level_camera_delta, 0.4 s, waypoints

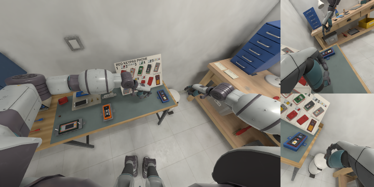R 430 663 419, 0 100 -1, -15 1 99, 0, tips 44 96 117, 40 136 150, 7 50 80. L 36 662 410, 3 100 -9, -91 0 -41, 0, tips 24 -45 133, 27 -69 136, 9 -54 88. Base. Head 2 56. Camera 758, 0 83 56, 100 0 0

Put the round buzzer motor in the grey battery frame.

R500500500500500500501t500500500i500499500m500500500 L499500500500500500500t500499499i500501499m500500501 B505482495 E499500
